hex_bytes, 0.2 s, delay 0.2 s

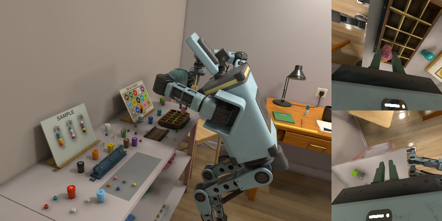R 273 495 1802, 0 100 1, 92 0 -39, 13. L 168 584 1502, 0 100 0, -95 0 30, 28. Base. Camera 677, 3 38 93, 100 -8 0

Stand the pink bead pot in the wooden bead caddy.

800800800800800800E24800800800800800800CB8800800800
